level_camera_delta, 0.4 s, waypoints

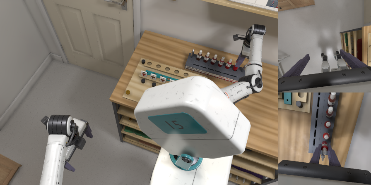R 589 1079 845, 0 100 0, 36 0 93, 26. L -226 866 252, 0 100 0, 38 0 93, 128. Base. Camera 1172, 0 86 51, 100 0 0

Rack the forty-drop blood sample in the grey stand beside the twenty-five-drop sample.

R500506500500500500474 B500500500
